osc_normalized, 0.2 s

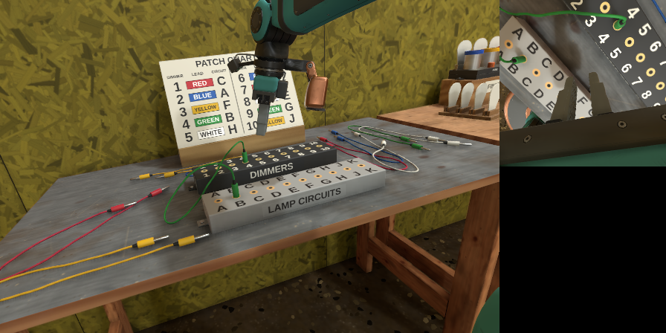R 536 10 156, 14 16 -98, 75 -67 -1, 18. Camera 4 355 312, 81 -46 -36, -53 -84 -11

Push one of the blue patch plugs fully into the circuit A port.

[0.212, -0.263, -0.002, -0.119, 0.095, 0.150, 0.67]
